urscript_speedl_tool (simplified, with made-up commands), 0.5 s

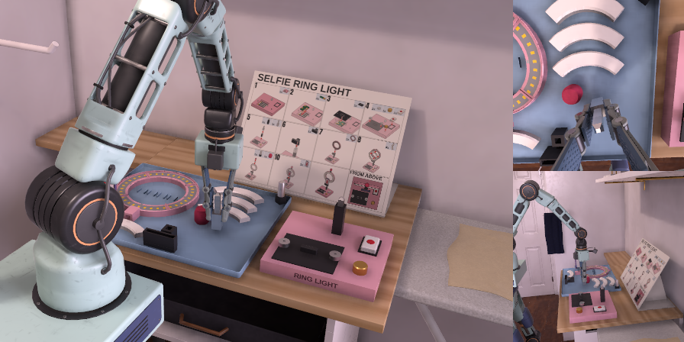R -51 694 1158, 0 100 0, 99 0 -14, 21. Base. Camera 754, 2 45 89, 100 -5 0

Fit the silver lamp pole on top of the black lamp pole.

speedl(in_tool([0.008, 0.125, -0.089, -0.01, -0.01, 0.12]), a=5)
rq_move(255)
set_base([0.000, 0.000, 0.000])
